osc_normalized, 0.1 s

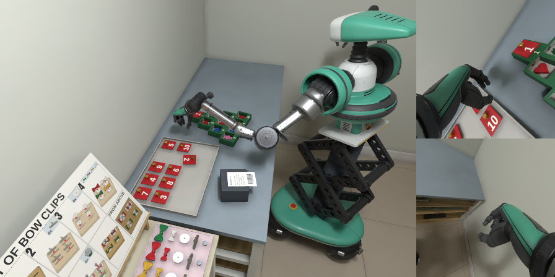R 364 -385 305, 0 0 -100, 100 -1 0, 10, tips 15 29 124, 15 65 126, 6 44 74, -10 40 66, -22 39 59. L 504 613 94, 2 1 -100, -98 -18 -2, 24, tips 15 -27 125, 23 -66 125, 6 -67 125, -10 -40 66, -22 -39 60. Base. Camera -447 1177 928, 61 -46 -64, -60 -80 0

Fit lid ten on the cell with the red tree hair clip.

[0.000, 0.000, 0.000, 0.000, 0.000, 0.000, 0.78, 0.000, 0.000, 0.000, 0.000, 0.000, 0.000, 0.000, 0.000, 0.000, 0.000, 0.000, 0.000, 0.000, 0.000, 0.000, -0.081, 0.089, -0.027, -0.006, -0.003, 0.085, 0.49, 0.000, 0.000, 0.000, 0.000, 0.000, 0.000, 0.000, 0.000, 0.000, 0.000, 0.000, 0.000, 0.000, 0.000, 0.000, 0.000, 0.000, 0.000]
